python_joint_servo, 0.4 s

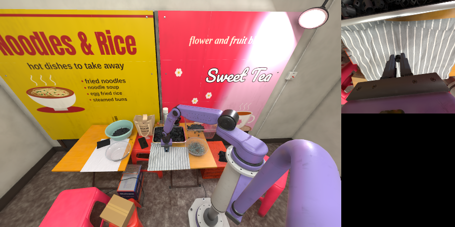R joints 15 -20 97 65 -1 18 -131, 521 -3 54, 0 -1 -100, -69 -73 0, 16. Camera 40 474 906, 56 -62 -55, -74 -67 0
arm.servo_j([0.265, -0.349, 1.693, 1.139, -0.018, 0.307, -2.281])
arm.gripper.move(0.016)

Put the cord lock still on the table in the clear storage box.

arm.servo_j([0.382, -0.341, 1.512, 1.431, -0.108, 0.174, -2.253])
arm.gripper.move(0.000)
